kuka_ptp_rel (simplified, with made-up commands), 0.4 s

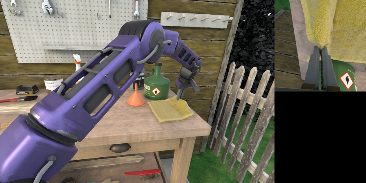R joints 61 51 0 59 21 51 -66, 428 -607 69, 41 -17 -89, 14 98 -13, 3. Torso joints 69. Camera -159 -137 379, 87 -32 -36, -34 -94 2

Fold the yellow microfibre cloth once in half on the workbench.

PTP_REL {A1 -9.94, A2 -14.22, A3 -4.19, A4 26.59, A5 -5.23, A6 -24.89, A7 2.10}
GRIP(0.0)
